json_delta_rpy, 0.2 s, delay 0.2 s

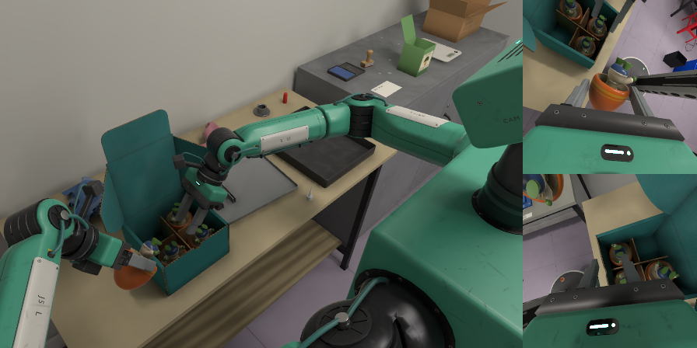R 573 169 191, 0 60 -80, 99 -8 -6, 43. L 506 330 263, -7 -54 -84, -92 -30 27, 76. Base. Camera 31 467 906, 52 -52 -68, -68 -74 4

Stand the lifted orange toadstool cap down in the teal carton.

{"right": {"position": {"x": -27.8, "y": -13.2, "z": 35.3}, "rotation": {"roll": 3.9, "pitch": -3.0, "yaw": 2.0}, "grip": 0.43}, "left": {"position": {"x": -8.4, "y": -19.0, "z": 8.2}, "rotation": {"roll": -5.5, "pitch": 1.2, "yaw": -5.8}, "grip": 0.62}}
